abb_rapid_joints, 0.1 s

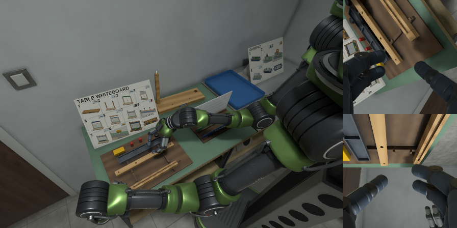R joints -45 15 87 -20 -49 -102, 519 251 157, 14 66 -74, -98 20 -1, 31, tips 0 -25 145, 12 24 146, -12 24 147. L joints 45 18 95 0 -107 -114, 473 496 179, 29 -54 -79, -21 77 -61, 37, tips 0 28 145, 12 -27 146, -12 -27 146. Torso joints 679. Base. Camera 183 557 874, 40 -55 -73, -80 -60 1
T_ROB_R: MoveAbsJ [-45.0,14.9,87.0,-19.8,-48.8,-101.7], vmax, fine, tool0;
T_ROB_R: g_MoveTo 31.3;
T_ROB_R: Set_thumb [0.0,-24.8,145.5];
T_ROB_R: Set_index [11.5,23.6,146.2];
T_ROB_R: Set_middle [-11.5,23.8,146.6];
T_ROB_L: MoveAbsJ [44.9,18.3,95.5,0.4,-107.0,-114.3], vmax, fine, tool0;
T_ROB_L: g_MoveTo 37.4;
T_ROB_L: Set_thumb [0.0,28.0,145.3];
T_ROB_L: Set_index [11.5,-26.6,146.1];
T_ROB_L: Set_middle [-11.5,-26.6,146.1];
Set_torso [678.6];
Set_base [0.0,0.0,0.0];

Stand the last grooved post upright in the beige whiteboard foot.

T_ROB_R: MoveAbsJ [-53.4,18.6,78.9,-33.0,-51.1,-84.5], vmax, fine, tool0;
T_ROB_R: g_MoveTo 31.7;
T_ROB_R: Set_thumb [0.0,-25.0,144.7];
T_ROB_R: Set_index [11.5,23.9,146.3];
T_ROB_R: Set_middle [-11.5,23.6,146.8];
T_ROB_L: g_MoveTo 37.5;
T_ROB_L: Set_thumb [0.0,28.3,145.3];
T_ROB_L: Set_index [11.5,-26.9,146.2];
T_ROB_L: Set_middle [-11.5,-26.9,146.2];
Set_base [0.0,0.1,0.0];
